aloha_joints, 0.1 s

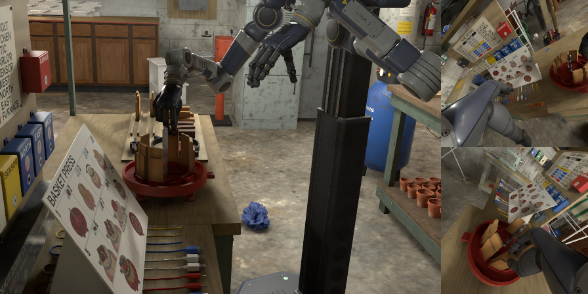R joints 39 38 -66 95 50 -68 -16, 496 -51 163, 3 10 -100, 63 77 9, 5, tips 15 35 124, 24 55 126, 7 55 125, -10 43 56, -22 41 51. L joints 84 79 -53 128 80 -97 35, 371 300 384, 0 0 -100, -100 0 0, 96, tips 15 12 123, 21 -106 124, 4 -106 125, -13 -107 122, -28 -104 102. Torso joints 729. Base. Camera 991 1280 621, -42 -84 -34, -90 43 4
[1.471, 1.375, -0.920, 2.233, 1.395, -1.689, 0.611, 1.00, 0.015, 0.012, 0.123, 0.021, -0.106, 0.124, 0.004, -0.106, 0.125, -0.013, -0.107, 0.122, -0.028, -0.104, 0.102, 0.688, 0.664, -1.158, 1.661, 0.875, -1.192, -0.279, 0.05, 0.015, 0.035, 0.124, 0.024, 0.055, 0.126, 0.007, 0.055, 0.125, -0.010, 0.043, 0.056, -0.022, 0.041, 0.051, 0.729, 0.000, 0.000, 0.000]

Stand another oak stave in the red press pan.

[1.471, 1.375, -0.920, 2.233, 1.395, -1.689, 0.611, 1.00, 0.015, 0.012, 0.123, 0.021, -0.106, 0.124, 0.004, -0.106, 0.125, -0.013, -0.107, 0.122, -0.028, -0.104, 0.102, 0.650, 0.682, -1.164, 1.650, 0.841, -1.204, -0.242, 0.00, 0.017, 0.050, 0.119, 0.022, 0.046, 0.123, 0.006, 0.047, 0.121, -0.010, 0.043, 0.056, -0.021, 0.041, 0.052, 0.729, 0.000, 0.000, 0.000]
